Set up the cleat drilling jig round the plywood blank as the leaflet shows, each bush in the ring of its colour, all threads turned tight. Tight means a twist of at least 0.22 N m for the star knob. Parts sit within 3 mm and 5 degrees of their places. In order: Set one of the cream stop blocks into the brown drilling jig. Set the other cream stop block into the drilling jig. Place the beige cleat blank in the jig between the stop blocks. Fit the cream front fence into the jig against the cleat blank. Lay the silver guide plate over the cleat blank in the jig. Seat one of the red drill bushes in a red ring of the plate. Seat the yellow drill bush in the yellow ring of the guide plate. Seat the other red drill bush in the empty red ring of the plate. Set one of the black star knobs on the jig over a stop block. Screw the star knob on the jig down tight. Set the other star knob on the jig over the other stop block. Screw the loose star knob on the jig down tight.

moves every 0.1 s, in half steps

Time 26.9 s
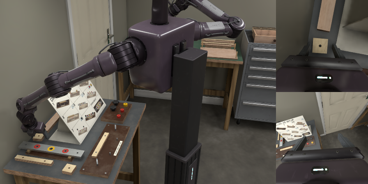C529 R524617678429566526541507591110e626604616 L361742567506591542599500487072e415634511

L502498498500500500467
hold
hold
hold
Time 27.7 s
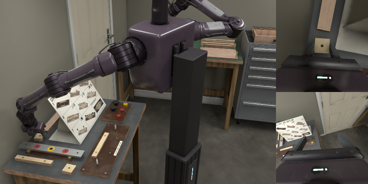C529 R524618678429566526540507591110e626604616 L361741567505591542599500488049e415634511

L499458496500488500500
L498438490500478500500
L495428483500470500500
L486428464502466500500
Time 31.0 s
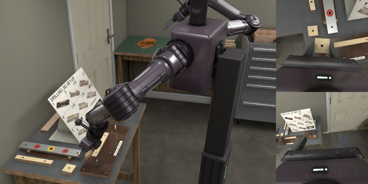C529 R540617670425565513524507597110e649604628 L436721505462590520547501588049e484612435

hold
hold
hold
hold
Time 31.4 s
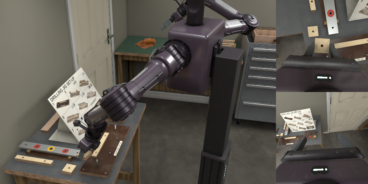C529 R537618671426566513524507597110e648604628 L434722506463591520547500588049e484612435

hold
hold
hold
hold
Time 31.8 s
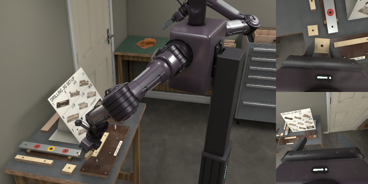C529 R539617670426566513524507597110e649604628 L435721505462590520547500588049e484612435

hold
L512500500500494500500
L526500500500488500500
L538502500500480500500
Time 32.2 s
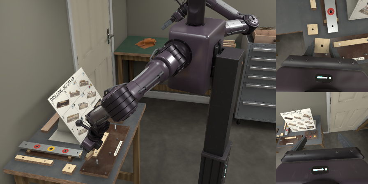C529 R538617670426566513524507597110e649604628 L437722506462591518543500590049e484612435

L545504503500476500500
L539508506500478502500
L527508504500484500500
L516508501500488500500
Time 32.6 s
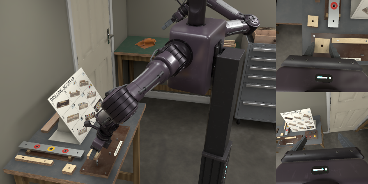C529 R538617670426566513524507597110e649604628 L445723507459590512529500596049e484614436

L512510500500492500500
L510508498500496500500
L506506497500498500500
L502504498
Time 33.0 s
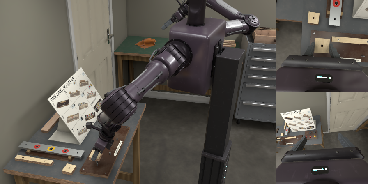C529 R538617670426566513524507597110e649604628 L447725507459590510524500597049e483616436

L502502500
hold
L502500498
hold
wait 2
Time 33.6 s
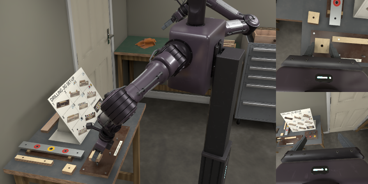C529 R538617670426566513524507597110e649604628 L447726507459591510524500597049e483616437

L502500500
L506502497502502500500
L505504495
L504508497
L502510500
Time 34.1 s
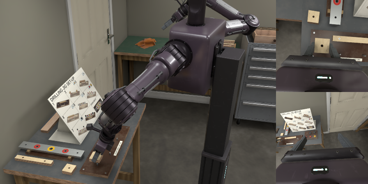C529 R538617670426566513524507597110e649604628 L447727506459591511525500597049e483616436

L502510500
L502512498
L500514498
L500510498
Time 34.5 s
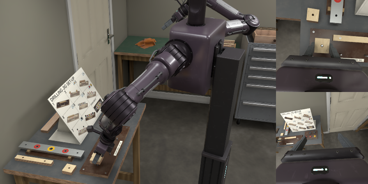C529 R538618670426566513524507597110e649604628 L447730506459591511525500597049e483617437

L500510498
R504498497 L500510498
L500510498
L500510498
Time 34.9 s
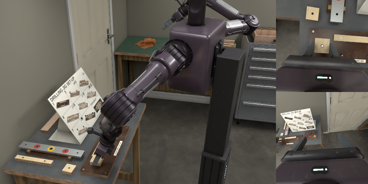C529 R538617670426566513524507597110e649604628 L447732506459591511525499597049e482619438

L500512498
L500512498
L500510498
L500510498
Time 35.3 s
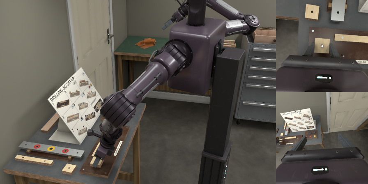C529 R538617670426566513524507597110e649604628 L447735506459591511525500597049e482620439

L500510498
L500510498
L500512498
L500510498
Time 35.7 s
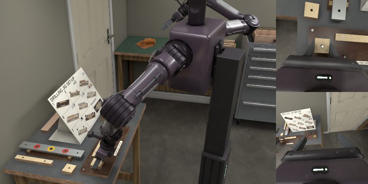C529 R538617671426566513524507597110e649604628 L447737506459591511525500597049e482622439

L500506498
hold
hold
L500500498
hold
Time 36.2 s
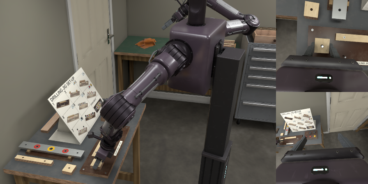C529 R538618671426566513524507597110e649604628 L447738506459591511525500597049e481622440

hold
hold
hold
L502500498
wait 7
L502500498500500500510
hold
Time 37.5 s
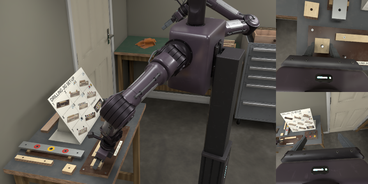C529 R538617671426566513524507597110e649604628 L448738506459591511525500597049e482622439

hold
hold
L500496500
L500480500
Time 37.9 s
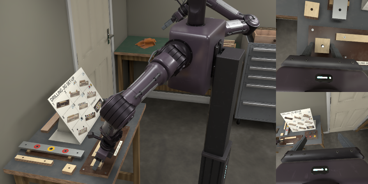C529 R538617670426566513524507597110e649604628 L448737506459591511525500597059e482622439

L494464499500500500509
L469464495500502500500
L440472494
L420486493500504502500
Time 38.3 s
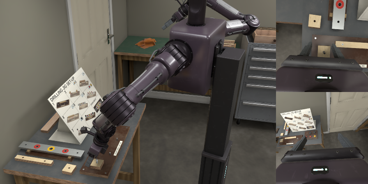C529 R538617670426566513524507597110e649604628 L438730505459590511526500597068e482618438

L414498492
L417504491500502500500
L425504490500502500500
L440504492
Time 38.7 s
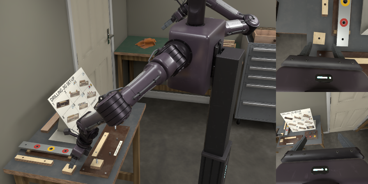C529 R538617670426566513524507597110e649604628 L420731504459590512528500596068e479621441

L454504493500502502500
L469506497
L479506497
L490506500
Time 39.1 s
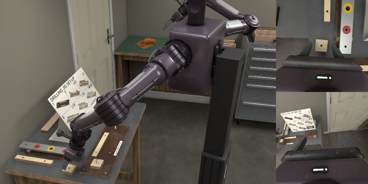C529 R538617670426566513524507597110e649604628 L414733503458590513529500596068e477623444

L498504498
hold
hold
hold
L504510497
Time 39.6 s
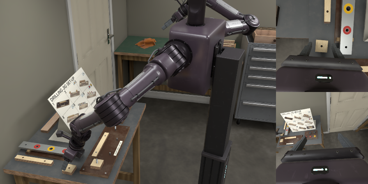C529 R538617670426566513524507597110e649604628 L414733503458590513529500596068e477623444

L506522497500502500500
L506530497
L504532497
L504528499
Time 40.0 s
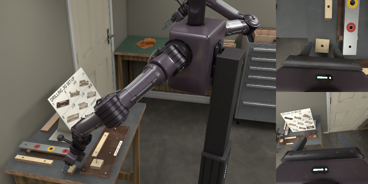C529 R538617670426566513524507597110e649604628 L414739502459590513530500596068e476626446

L502518500
L502508498
L502504500
hold
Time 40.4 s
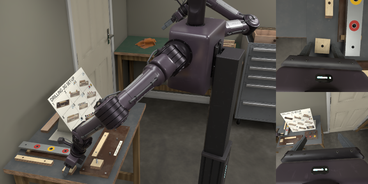C529 R538617670426566513524507597110e649604628 L414742503459590513530500596068e476628447

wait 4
L500498500
hold
hold
hold
L502498500500500500470
hold
hold
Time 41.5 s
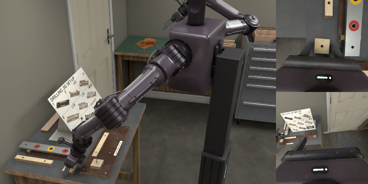C529 R538617670426566513524507597110e649604628 L414742503459590513530500596068e476628448

hold
hold
hold
hold
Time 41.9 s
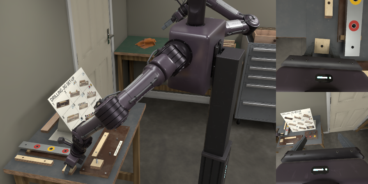C529 R538617670426566513524507597110e649604628 L414742503459590513530500596049e476628448

hold
L502488502
L505468503
L513454518500498500500
L527452538
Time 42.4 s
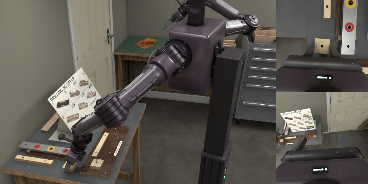C529 R538617670426566513524507597110e649604628 L415737505458590513529500596049e476626446

L542458558
L550468571500498500500
L553476578e484514525
L556482580e479518534
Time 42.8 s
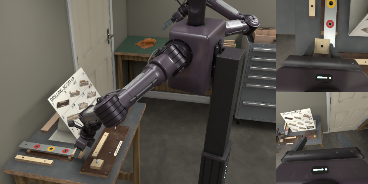C529 R538617670426566513524507597110e649604628 L425730520458590512528500596049e475626448

L556484580500498500500
L558486580
L558486580
L556486580500498500500
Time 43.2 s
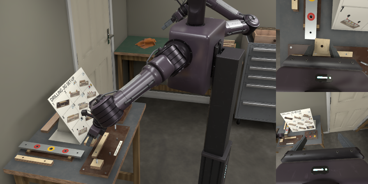C529 R538617671426566513524507597110e649604628 L436727535458590512527500596049e471633457

L556486580
L556486580500498500500
L556486580
L556486580500498500500
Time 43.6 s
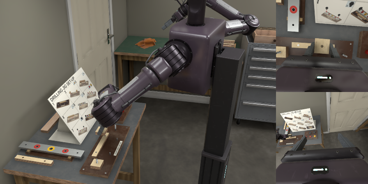C529 R538617671426566513524507597110e649604628 L450723556458590511526500597049e469643472

L555488574
L549492567
L542498558500498500500
L536504547
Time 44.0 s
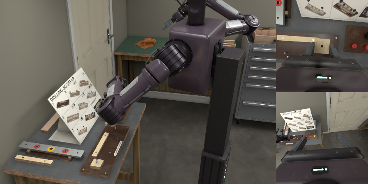C529 R538618671426566513524507597110e649604628 L461722571458590510524500597049e472652489

L526510534
L516514522
L510516511
L505512503
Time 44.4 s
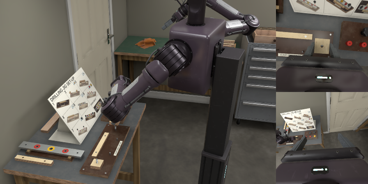C529 R538618671426566513524507597110e649604628 L465724577458590510524500597049e474654495

L502508500
L502504498
hold
L502500498
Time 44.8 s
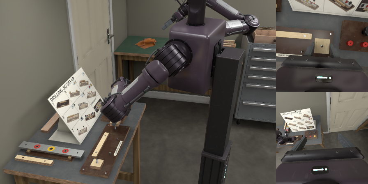C529 R538617671426566513524507597110e649604628 L465726577458590510524500597049e473654495

hold
hold
hold
hold
hold
hold
L501498496
hold
L499500496
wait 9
L500500498
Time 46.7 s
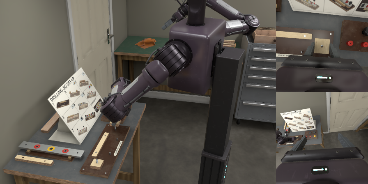C529 R538618671426566513524507597110e649604628 L465727577458590510524500597049e473654495

L500504500
L500508498
L500510498
L499510496
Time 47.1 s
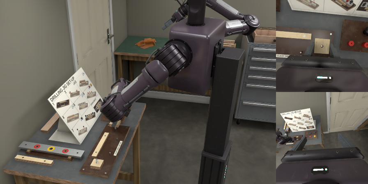C529 R538618671426566513524507597110e649604628 L465728577458590510524500597049e473654495

L502512498
L502510498
L502510498
L500510498
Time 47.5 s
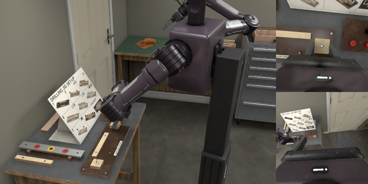C529 R538618671426566513524507597110e649604628 L465731577458590510524500597049e473653495

L500510498
L502510498
L502510498
L502510498
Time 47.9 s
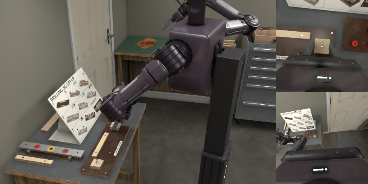C529 R538617671426566513524507597110e649604628 L465734578458590510524500597049e472653496

L502510498
L502510498
L500508498
L500508498
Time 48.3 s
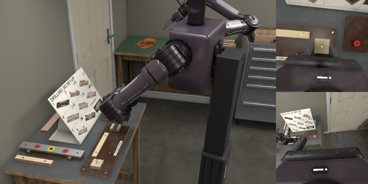C529 R538617671426566513524507597110e649604628 L465736578458590510524500597049e472652496

L500510498
L500510498
L500506498
hold
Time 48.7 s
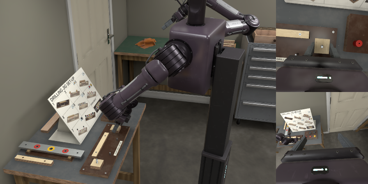C529 R538617671426566513524507597110e649604628 L465738578458590510524500597049e472652496

L500502498
hold
hold
L500500498
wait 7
L500498498500500500510
hold
hold
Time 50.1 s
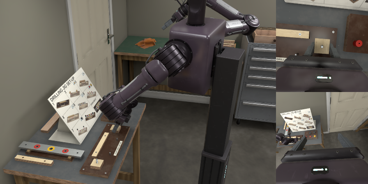C529 R538618671426566513524507597110e649604628 L465738578458590510524500597053e472652496

hold
L502500498
hold
L502494498500502500500
L502476498500506500500
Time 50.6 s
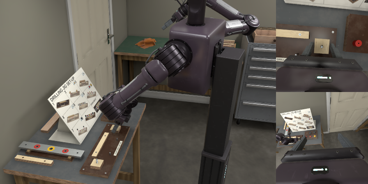C529 R538618671426566513524507597110e649604628 L465738578458590510525500597059e472652496

L498454498500512502511
L484436503500520502500
L470426505500526502500
L463432506500526500500
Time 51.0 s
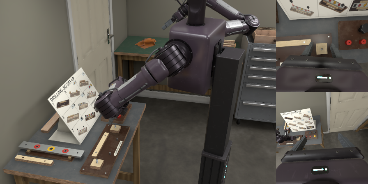C529 R538617671426566513524507597110e649604628 L460723579459590518541500591059e468648493

L464446506500522500500
L472460505502516500500
L480472501502512500500
L488482500
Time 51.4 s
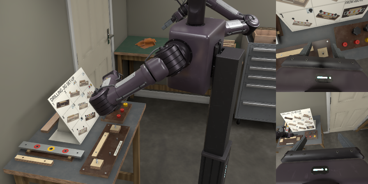C529 R538618671426566513524507597110e649604628 L454715580462589523551500586070e464642489

L494490499500502502500
L500496498
hold
hold
B500500499
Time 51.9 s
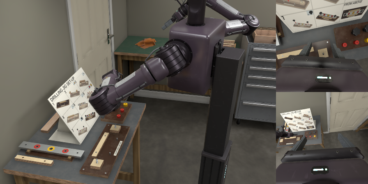C529 R538618671426566513524507597110e649604628 L454714580461589523551500586070e464641489

B503503491
B509508478
B515513463
B519516451
